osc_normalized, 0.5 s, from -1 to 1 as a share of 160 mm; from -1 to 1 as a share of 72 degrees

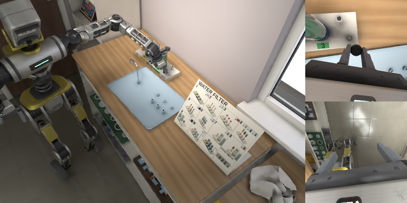R 288 -283 298, 0 0 -100, 0 -100 0, 110. L 388 638 99, 20 36 -91, 87 -49 0, 28. Base. Camera 1129 -305 1111, -45 50 -74, 74 67 0

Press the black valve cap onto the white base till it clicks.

[0.000, 0.000, 0.000, 0.000, 0.000, 0.000, -1.00, -0.040, 0.212, -0.054, 0.003, 0.002, 0.074, 0.65, 0.000, 0.000, 0.000]
